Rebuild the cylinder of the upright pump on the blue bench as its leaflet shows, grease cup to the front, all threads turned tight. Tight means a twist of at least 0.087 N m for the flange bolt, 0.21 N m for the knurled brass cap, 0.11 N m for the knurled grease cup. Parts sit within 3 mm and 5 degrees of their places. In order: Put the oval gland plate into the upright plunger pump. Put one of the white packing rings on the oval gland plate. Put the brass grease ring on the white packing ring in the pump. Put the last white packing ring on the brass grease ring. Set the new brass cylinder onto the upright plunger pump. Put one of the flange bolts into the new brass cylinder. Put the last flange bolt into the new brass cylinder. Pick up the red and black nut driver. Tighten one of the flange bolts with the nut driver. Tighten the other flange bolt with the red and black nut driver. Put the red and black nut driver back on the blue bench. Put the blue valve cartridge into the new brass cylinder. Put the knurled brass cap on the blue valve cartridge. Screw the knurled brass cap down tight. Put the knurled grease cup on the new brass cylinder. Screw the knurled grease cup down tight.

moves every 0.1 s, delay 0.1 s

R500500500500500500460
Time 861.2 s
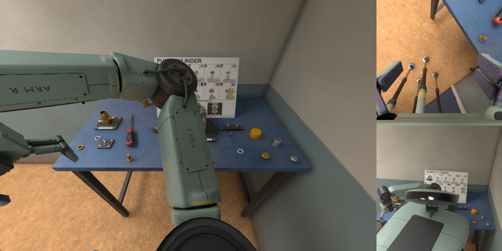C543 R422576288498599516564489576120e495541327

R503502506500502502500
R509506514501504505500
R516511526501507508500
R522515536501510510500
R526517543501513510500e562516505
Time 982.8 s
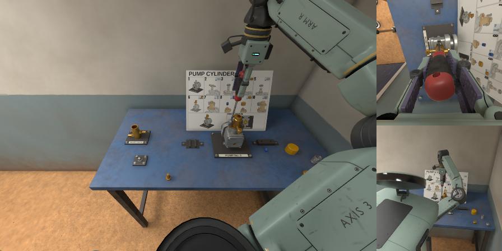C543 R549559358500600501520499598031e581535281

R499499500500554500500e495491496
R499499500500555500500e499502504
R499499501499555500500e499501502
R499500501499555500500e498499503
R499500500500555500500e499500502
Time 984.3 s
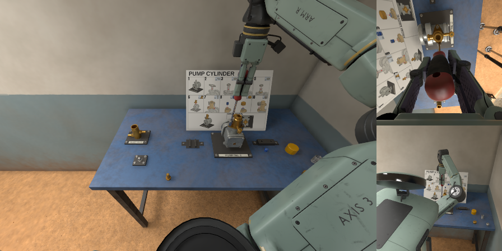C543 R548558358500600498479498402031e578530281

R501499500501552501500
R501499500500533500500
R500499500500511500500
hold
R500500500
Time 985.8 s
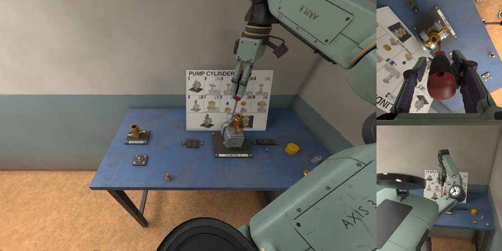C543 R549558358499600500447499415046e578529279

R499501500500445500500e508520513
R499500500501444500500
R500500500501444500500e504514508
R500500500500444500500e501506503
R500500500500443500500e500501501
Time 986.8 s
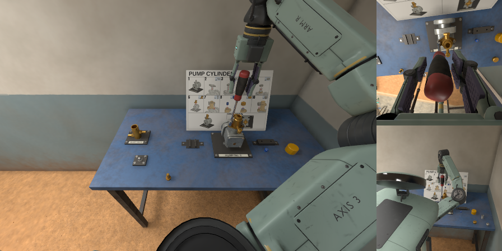C543 R549559358499600499600501500046e581539285

R500500500501445500500e500500500
R500500500500444500500e500500500
R500500500500444500500e500500500
R500500500500443500500e500500500
R500500499500444500500e500500499
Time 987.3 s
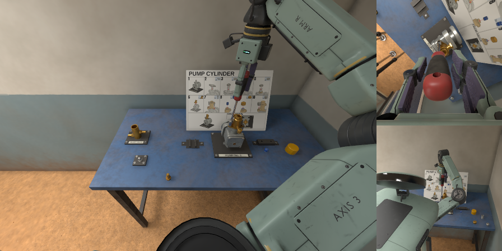C543 R549558358500600499549501587046e581539285

R500500499500444500500e500500499
R500500500500444500500e500500499
R500499500500443500500e500499500
R500500500500443500500e501501500
R500500500500443501500e501501499
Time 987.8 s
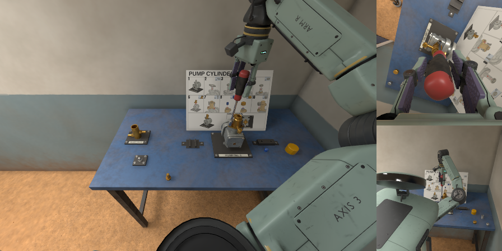C543 R549558358500600500448501586046e581539285

R500500500500443500500e500500499
R500500500500443500500e500499499
R499500500500447500476e500500500
R500500500500467500500
hold
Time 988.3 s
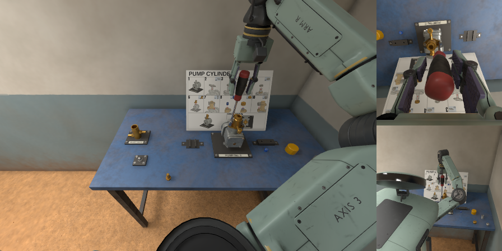C543 R549558358500600500400500502045e582539285

hold
R500500500500500500500
hold
hold
hold
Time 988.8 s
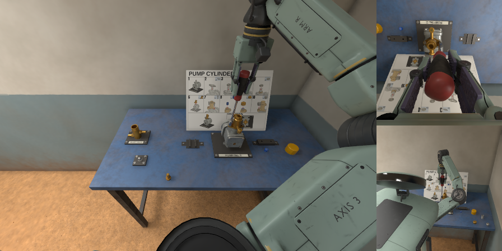C543 R549558358500600500400500498031e582539285

R500500500500504500500
R500500500500524500500
R500500500500545500500e496484489
R500500500500554500500
R500500500500556500500
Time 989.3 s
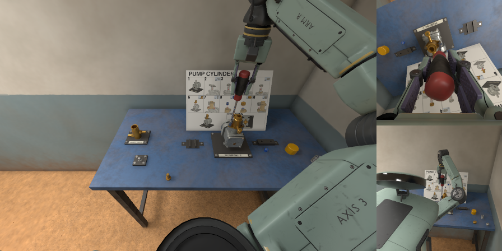C543 R549559358500600500410500543031e581536283

R500500500500556500500e496489494
R500500500500557500500e498496497
R500500500500557500500e500500500
R500500500500557500500e501501501
R500500500500556499500e499498499
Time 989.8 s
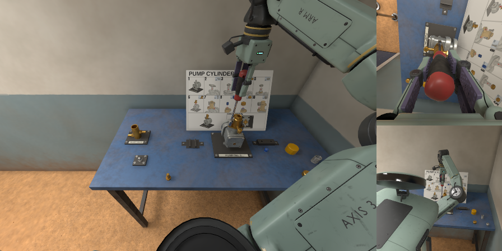C543 R549559358499600500494500600031e579531280

R500500500500557499500e500500500
R500500500500557500500e501502501
R501500500500557500500e500500500
R500500500500555500500e500500500
R500500500500556499500e499497499
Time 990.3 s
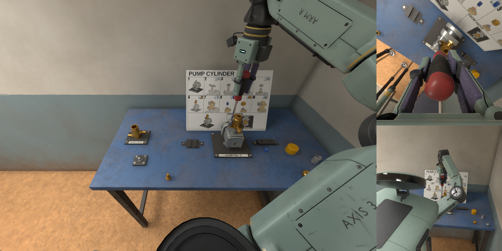C543 R549558358499600500585501553031e579531280

R500500500500558499500e499499500
R501500500500558500500e499499499
R501500500499557500500e499498500
R500500500499557500500e500501502
R499500500499557499500e499499501
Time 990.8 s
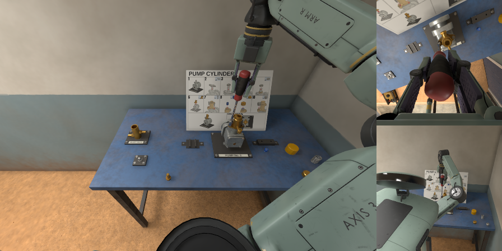C543 R549558358499600500592501461031e579531279

R500500500499557499500e499500501
R500500500500556500500e501503502
R500500499500556500500e499499500
R500500500500556500500e499499500
R500500500499556500500e498495498
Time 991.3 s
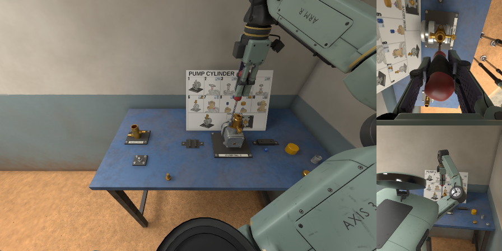C543 R549558358500600501499501400031e579531279

R500500500499557500500e494488495
R500500499500553500500e495491495
R500500499500533500500
hold
hold
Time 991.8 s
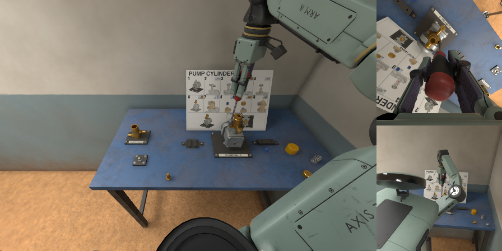C543 R549558358500600501425501433031e577527277

hold
R500500500500500500515
hold
hold
hold
hold
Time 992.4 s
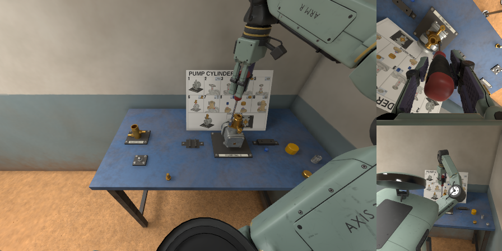C543 R549558358500600501425501433043e577527277

hold
R500500500500487500500
R500500500500465500500
R500500500500449500500
R500500500500444500500e508520514
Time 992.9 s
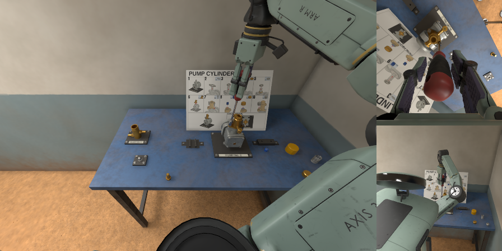C543 R549558358500600501444501417046e579530279

R500500500500444500500
R500500500500444500500
R500500500500443499500e502510508
R500501501500444499500e500503503
R499500500500443500500e500500501
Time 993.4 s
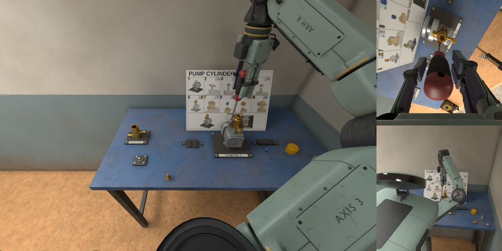C543 R549558358500600500546500411046e582539284

R499500500500443500500e500500500
R500500500500443500500e500500500
R500500500500444500500e500500500
R500500500500443500500e500499500
R500500500500443500500e500500499
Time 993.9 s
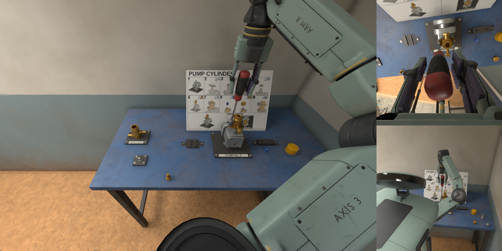C543 R549559358500600500600500498046e582539285

R500500500500443500500e499499500
R500500500500444500500e499499501
R500500500500443500500e500499500
R500500500500444500500e500500500
R500500500500444500500e500500500
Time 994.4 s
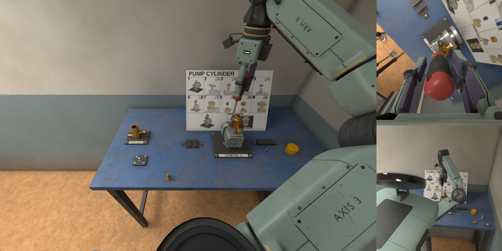C543 R549558358500600500558500581046e582539285

R500500500500443500500e500500500
R500500500500444500500e500500499
R500500500500443500500e500500499
R500500500500444500500e500500500
R500500500500443500500e500500500
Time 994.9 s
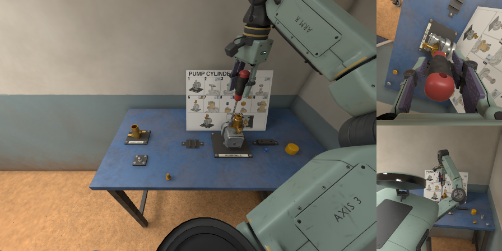C543 R549559358500600500457500590046e581539285

R500500500500443500500e500500500
R500500500500444500500e500500500
R500500500500455500476e500500500
R500500500500478500500
R500500500500495500500
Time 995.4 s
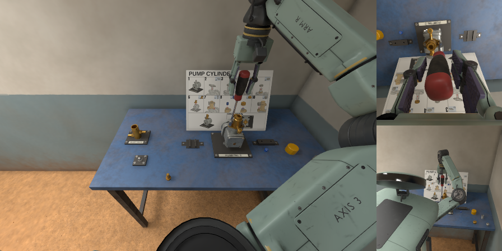C543 R549559358500600500400500501045e582539285

hold
hold
hold
hold
R500500500500500500492
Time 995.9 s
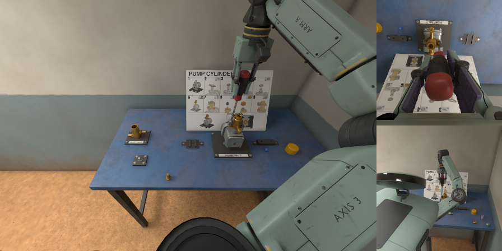C543 R549559358500600500400500497027e582539285

R500500500500513500500
R500500500500536500500
R500500500500551500500
R500500500500556500500e493480488
R500500500500557500500
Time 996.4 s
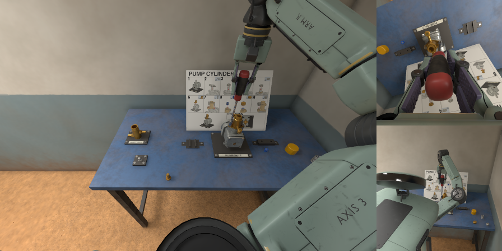C543 R549559358500600500409500541027e581535282

R500500500500556500500e497491495
R501500500500556500500e501503502
R500500500500557500500e500501501
R500500500500556500500e500500500
R500500500500557499500e500499500
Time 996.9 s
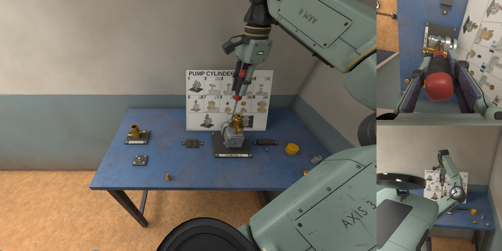C543 R549558358499600500482500598027e579531280

R500500500499558500500e499498500
R501500500500558500500e500499500
R500500499500556500500e500500500
R500500500499557500500e500501501
R500500500499557500500e499501502
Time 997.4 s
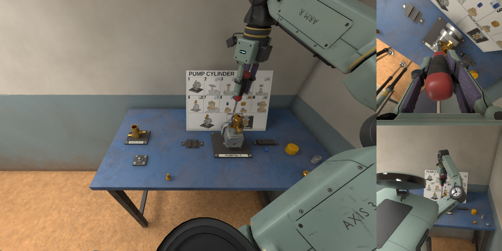C543 R549559358499600500578500563027e579531279

R500500500499558500500e499500501
R500500500500556500500e500501501
R500500500500557500500e500500501
R500500500500556500500e500499500
R500500500500556500500e500500500
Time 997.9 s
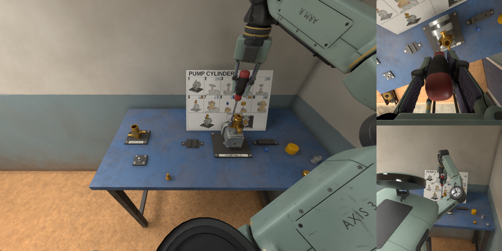C543 R549558358500600500592500461027e579531279

R500500500500557500500e500500500
R500500500500556500500e500501501
R500500500500556500500e500500501
R500500500500557500500e499498499
R500500500500556500500
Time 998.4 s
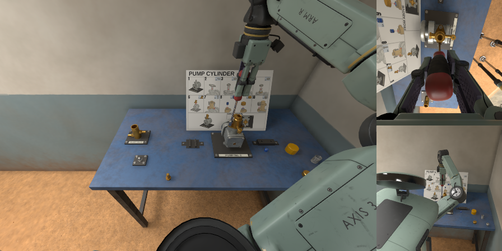C543 R549558358500600500499500400027e579531279

R500500500500557500500e494488494
R500500500500544500500e497494497
R500500500500521500500
hold
R500500500500501500500
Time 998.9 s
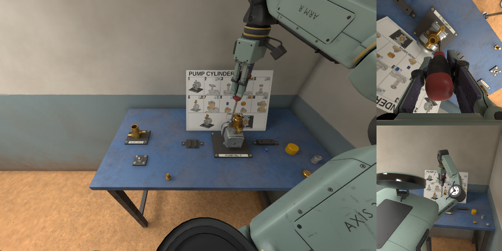C543 R549558358500600500426500433027e577527278

hold
hold
R500500500500500500519
hold
hold
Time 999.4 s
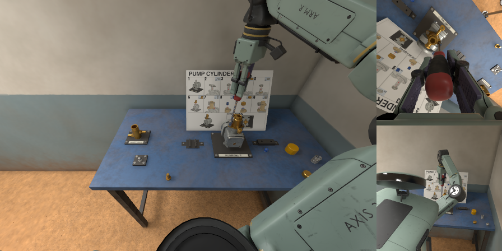C543 R549558358500600500426500433027e577527277

hold
hold
hold
R500500500500487500500
R500500500500464500500
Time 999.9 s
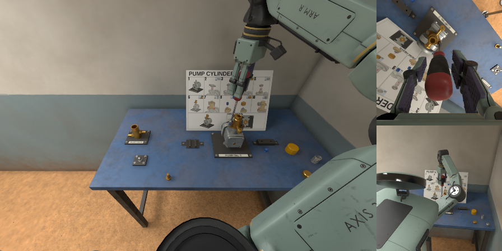C543 R549558358500600500426500433046e577527277

R500500500500448500500
R500500500500443500500e509522513
R500500500500443500500
R500500500500444500500
R500500500500444500500e502510507
